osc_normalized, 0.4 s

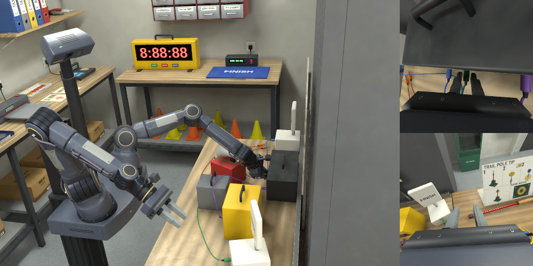R 505 -360 1151, 81 -14 -57, -17 -98 0, 32. L 698 392 854, 40 46 -79, 0 -87 -50, 21. Base. Camera 873 -1304 1957, -25 86 -45, 97 24 -8

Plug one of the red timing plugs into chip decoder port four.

[0.000, 0.000, 0.000, 0.000, 0.000, 0.000, 0.42, -0.066, -0.079, 0.163, 0.000, 0.000, 0.000, 0.62, 0.000, 0.000, 0.000]
